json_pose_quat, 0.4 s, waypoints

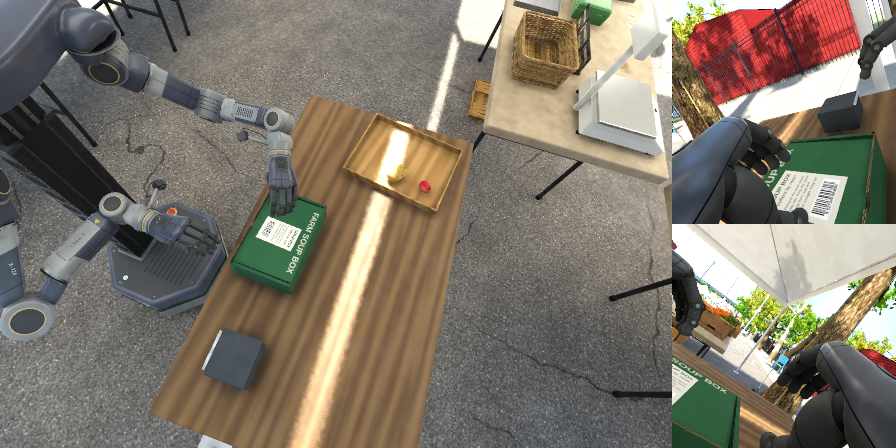R 495 -77 179, 76 1 -64, 64 1 76, 50, tips 15 14 124, 21 79 126, 4 79 126, -12 80 122, -27 82 109. L 591 98 157, 7 -53 -85, -55 69 -47, 50, tips 14 -14 124, 21 -79 125, 4 -79 125, -12 -80 122, -27 -82 109. Base. Camera 873 -298 1015, -10 43 -90, 93 37 7
{"right": {"position": [0.495, -0.077, 0.179], "rotation": [0.296, 0.635, 0.647, 0.301], "gripper": 0.050, "thumb": [0.015, 0.014, 0.124], "index": [0.021, 0.079, 0.126], "middle": [0.004, 0.079, 0.126], "ring": [-0.012, 0.080, 0.122], "little": [-0.027, 0.082, 0.109]}, "left": {"position": [0.591, 0.098, 0.157], "rotation": [0.045, 0.287, -0.917, 0.272], "gripper": 0.050, "thumb": [0.014, -0.014, 0.124], "index": [0.021, -0.079, 0.125], "middle": [0.004, -0.079, 0.125], "ring": [-0.012, -0.080, 0.122], "little": [-0.027, -0.082, 0.109]}, "base": [0.000, 0.000, 0.000]}

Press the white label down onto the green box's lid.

{"right": {"position": [0.496, -0.077, 0.179], "rotation": [0.297, 0.636, 0.646, 0.300], "middle": [0.004, 0.079, 0.125]}, "left": {"position": [0.580, 0.162, 0.190], "rotation": [0.047, 0.286, -0.918, 0.272], "gripper": 0.062, "thumb": [0.015, -0.008, 0.124], "index": [0.021, -0.086, 0.125], "middle": [0.004, -0.085, 0.125], "ring": [-0.012, -0.087, 0.122], "little": [-0.028, -0.088, 0.109]}}
